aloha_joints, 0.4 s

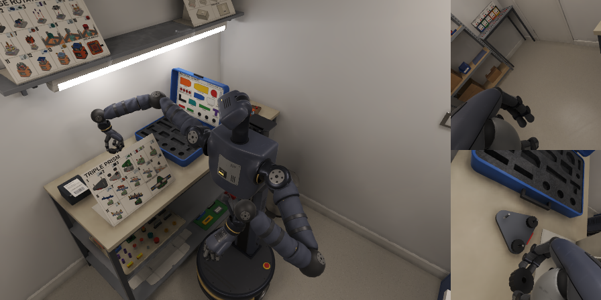R joints 28 105 -43 72 -68 95 -10, 299 -691 161, 42 -2 -91, -85 34 -40, 32, tips 14 24 124, 24 70 125, 6 72 125, -10 43 56, -22 42 51. L joints 58 54 -31 134 69 -100 41, 437 201 247, 0 0 -100, -94 34 0, 21, tips 15 -29 125, 24 -65 125, 7 -65 125, -10 -41 66, -21 -39 60. Torso joints 703. Base. Camera 853 568 1192, -60 -48 -64, -64 77 2
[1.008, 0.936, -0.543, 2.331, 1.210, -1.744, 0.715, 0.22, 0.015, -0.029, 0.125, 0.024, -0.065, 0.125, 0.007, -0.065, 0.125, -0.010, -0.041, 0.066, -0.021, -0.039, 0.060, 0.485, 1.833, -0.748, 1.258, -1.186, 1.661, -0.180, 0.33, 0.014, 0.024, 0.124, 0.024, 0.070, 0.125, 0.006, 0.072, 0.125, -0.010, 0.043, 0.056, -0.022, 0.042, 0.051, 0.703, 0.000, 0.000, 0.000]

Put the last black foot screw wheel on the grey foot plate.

[1.009, 0.936, -0.543, 2.331, 1.210, -1.744, 0.716, 0.22, 0.015, -0.028, 0.125, 0.024, -0.066, 0.126, 0.007, -0.065, 0.125, -0.010, -0.041, 0.066, -0.022, -0.039, 0.059, 0.429, 1.852, -0.815, 1.264, -1.261, 1.661, -0.291, 0.18, 0.016, 0.040, 0.120, 0.022, 0.062, 0.123, 0.006, 0.064, 0.122, -0.010, 0.043, 0.056, -0.022, 0.042, 0.051, 0.703, 0.000, 0.000, 0.000]
